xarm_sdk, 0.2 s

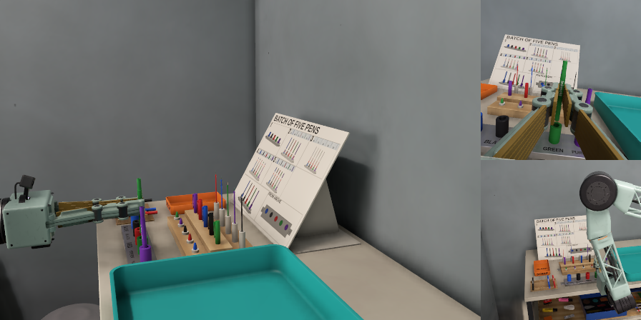R 520 -485 921, 1 -100 0, -100 -1 0, 8. Camera -449 -431 1223, 94 -28 -21, -29 -96 -1
arm.set_servo_cartesian([520.3, -485.0, 920.6, -169.4, -89.9, -99.9])
arm.set_gripper_position(40)

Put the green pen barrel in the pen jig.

arm.set_servo_cartesian([520.3, -485.0, 913.6, -175.5, -89.9, -93.8])
arm.set_gripper_position(0)
